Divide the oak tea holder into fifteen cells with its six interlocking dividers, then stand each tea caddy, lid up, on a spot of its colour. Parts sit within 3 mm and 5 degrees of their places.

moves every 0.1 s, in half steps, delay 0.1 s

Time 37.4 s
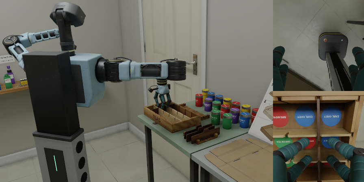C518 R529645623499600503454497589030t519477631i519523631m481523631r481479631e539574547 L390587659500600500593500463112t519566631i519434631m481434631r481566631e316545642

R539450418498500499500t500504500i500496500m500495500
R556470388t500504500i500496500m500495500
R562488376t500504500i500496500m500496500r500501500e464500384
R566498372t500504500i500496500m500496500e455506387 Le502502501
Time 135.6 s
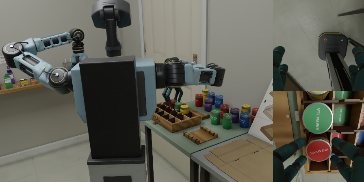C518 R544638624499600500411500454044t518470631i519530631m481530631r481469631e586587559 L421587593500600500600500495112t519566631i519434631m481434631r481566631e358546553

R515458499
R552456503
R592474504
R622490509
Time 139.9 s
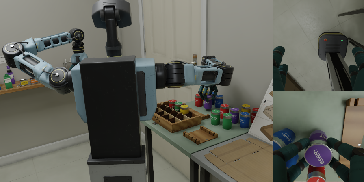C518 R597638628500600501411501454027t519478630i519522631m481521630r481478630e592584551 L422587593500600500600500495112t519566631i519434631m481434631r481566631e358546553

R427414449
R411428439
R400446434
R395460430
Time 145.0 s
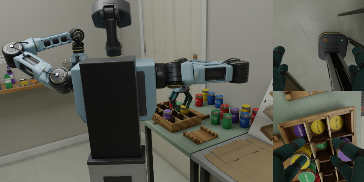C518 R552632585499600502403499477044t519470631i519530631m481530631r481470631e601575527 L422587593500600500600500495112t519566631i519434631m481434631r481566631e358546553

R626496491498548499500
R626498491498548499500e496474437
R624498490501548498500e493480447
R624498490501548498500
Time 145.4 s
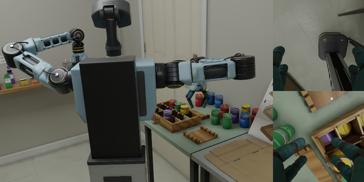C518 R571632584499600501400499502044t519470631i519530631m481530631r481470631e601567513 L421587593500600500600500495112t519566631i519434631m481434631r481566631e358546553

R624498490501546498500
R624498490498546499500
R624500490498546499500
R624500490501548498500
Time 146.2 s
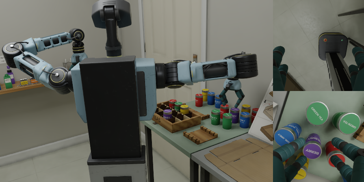C518 R618632580499600502419498559044t519470631i519530631m481530631r481470631e600564506 L422587593500600500600500495112t519566631i519434631m481434631r481566631e358546553

R622506492499546497500
R619510493501546498500
R604514494501546498500
R582514495499546497500
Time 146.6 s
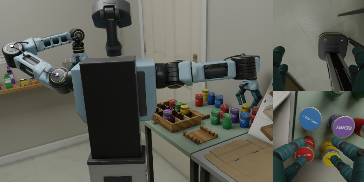C518 R639633579499600501439498579044t519470631i519530631m481530631r481470631e601567512 L422587593500600500600500495112t519566631i519434631m481434631r481566631e358546553

R548510496499532497500
R522506499
hold
hold
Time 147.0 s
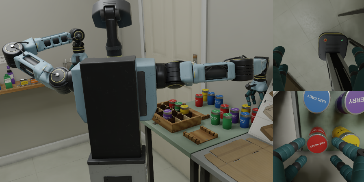C518 R648635578500600501453499588044t519470631i519530631m481530631r481470631e601570518 L422587593500600500600500495112t519566631i519434631m481434631r481566631e358546553

hold
R496498499500500500500
hold
R497508497
R498528493
R499542491
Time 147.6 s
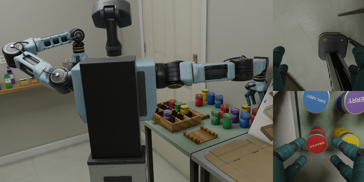C518 R648635578500600501453499588044t519470631i519530631m481530631r481470631e601570518 L422587593500600500600500495112t519566631i519434631m481434631r481566631e358546553

R498544493
R499532496t500505500i500495500m500495500r500505500
R499518497
R498508499t500505500
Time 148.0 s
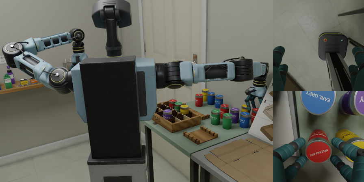C518 R648643577500600501453499588042t519471631i519529631m481530631r481471631e601571518 L422587593500600500600500495112t519566631i519434631m481434631r481566631e358546553

Rt500505500i500496500m500496500r500505500
Rt500502500r500503500
Rt500510497i500485496m500485496r500515496
Rt500515495i500477492m500477492r500522492
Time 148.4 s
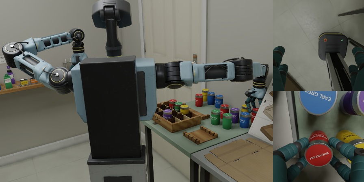C518 R648644578500600501453499588032t519476631i519525631m481525631r481476631e601572519 L422587593500600500600500495112t519566631i519434631m481434631r481566631e358546553

Rt500513495i500481493m500481493r500519493
Rt500509497i500486495m500486495r500514495
R497496497t499506499i500489497m500489497r500511497
Ri500490497m500491497r500510497
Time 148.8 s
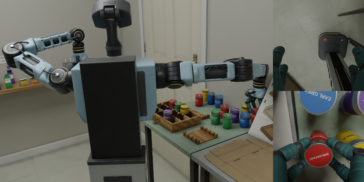C518 R648644578500600501453499588026t519479630i519522630m481521630r481479630e601572519 L422587593500600500600500495112t519566631i519434631m481434631r481566631e358546553

R497496497t499505499i500491498m500492498r500509498
Ri500492498m500493498r500508498
R496496499t500504499i500493498m500494498r500507498
Ri500494498r500506498
Rt500503499m500495499
R499492497r500505498
R499472497
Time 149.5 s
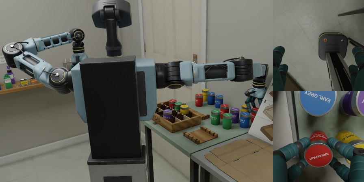C518 R648644577500600501453499588028t519478631i519522630m481522630r481478630e601571518 L422587593500600500600500495112t519566631i519434631m481434631r481566631e358546553

R496444499500498500500t499504499m500494498r500507498
R481416500500490500500t499505499i500492498m500492498r500508498
R461400503500480500500t499506498i500490497m500491497r500510497
R430406507500472500500t500507498i500488497m500489497r500511497e498480463
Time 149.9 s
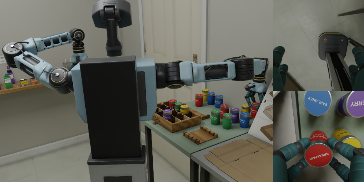C518 R646634578500600501451499587027t519478630i519522630m481522630r481478630e601569517 L422587593500600500600500495112t519566631i519434631m481434631r481566631e358546553

R402420513500466500500t500508497i500487496m500488496r500513496e496482463
R384440517500464500500t500507498e495488465
R375454518500460500500i500488496r500512496
R371466519499460502500
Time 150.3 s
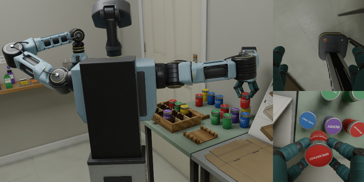C518 R631621580501600501435500576026t519479630i519522630m481521630r481479630e601566510 L422587593500600500600500495112t519566631i519434631m481434631r481566631e358546553

R368474520499458502500
R366480519499456504500
R366484521499456502500
R366488521499454502500
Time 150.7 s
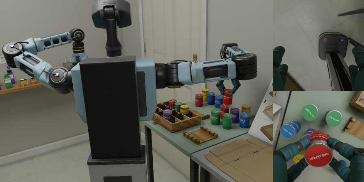C518 R608617584501600501418500557026t519479630i519522630m481521630r481479630e600564507 L422587593500600500600500495112t519566631i519434631m481434631r481566631e358546553

R366492521499454502500
R364494520499454502500
R364496518499454502500
R364498520499452502500
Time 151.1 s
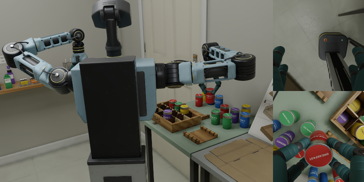C518 R586615588501600501406501533026t519479630i519522630m481521630r481479630e601566512 L422587593500600500600500495112t519566631i519434631m481434631r481566631e358546553

R366500521499452502500
R366500521499454502500
R366500521499454502500e488536602
R366498519499456502500
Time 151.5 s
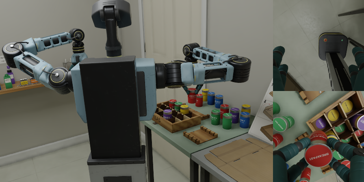C518 R563615592501600500400501506026t519479630i519522630m481521630r481479630e601572525 L422587593500600500600500495112t519566631i519434631m481434631r481566631e358546553

R366498519499456502500
R366500519499458502500
R370506520499460502500
R384526517499462502500
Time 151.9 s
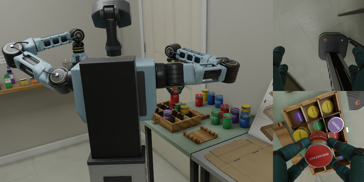C518 R540615596501600500402501480026t519479630i519522630m481521630r481479630e596578544 L422587593500600500600500495112t519566631i519434631m481434631r481566631e358546553

R407546512501464503500
R443566506501466503500
R474572502501470503500
R496554499500478500500
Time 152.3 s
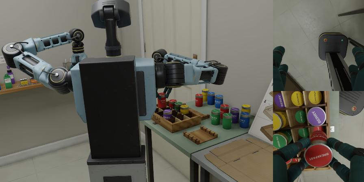C518 R525623598501600500408500460026t519479630i519522630m481521630r481479630e588584558 L421587593500600500600500495112t519566631i519434631m481434631r481566631e358546553

hold
hold
hold
hold
hold
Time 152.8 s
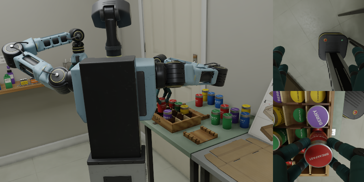C518 R525628598501600500412500453026t519479630i519522630m481521630r481479630e588586557 L421587593500600500600500495112t519566631i519434631m481434631r481566631e358546553

hold
R503500499
hold
hold
R501500498i501487496m501489497r501512496
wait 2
R501522498i501488496m501489497r501512496
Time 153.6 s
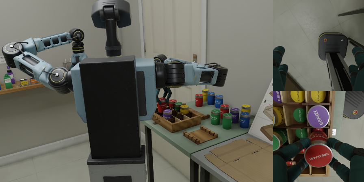C518 R525629598501600500412500453026t519479630i519522630m481521630r481479630e588586557 L421587593500600500600500495112t519566631i519434631m481434631r481566631e358546553

R501544498501502503500i501488496m501489497r501512496
R501562498i501488496m501489497r501512496
R501560498i501488496m501489497r501512496
R501548498i501488496m501489497r501512496
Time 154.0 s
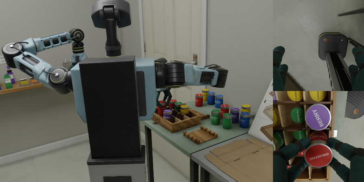C518 R525635599500600500411500454026t519479630i519522630m481521630r481479630e588588556 L421587593500600500600500495112t519566631i519434631m481434631r481566631e358546553

R499532497t499505499i501491497m501492498r501509497
R499518497t500502499i500497499m500497499r500503499
Rt500499500i500501500m500501500r500499500
R501498498t500497500i500503500m500503500r500497500
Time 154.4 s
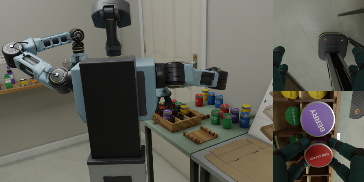C518 R525642599500600500411500454027t519479630i519522630m481522630r481478630e588591555 L421587593500600500600500495112t519566631i519434631m481434631r481566631e358546553

R501492498t500495500i500505500m500505500r500495500
R501482498t500493500i500507500m500507500r500493500
R501476498t499494501i500506501m500506501r500494501
R501480498i500503501
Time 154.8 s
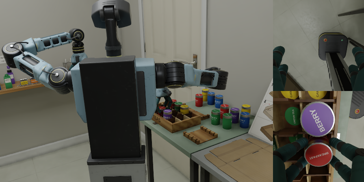C518 R525641599500600500411500454037t519473630i519527630m481526630r481474630e588590555 L421587593500600500600500495112t519566631i519434631m481434631r481566631e358546553

hold
hold
hold
R503478497
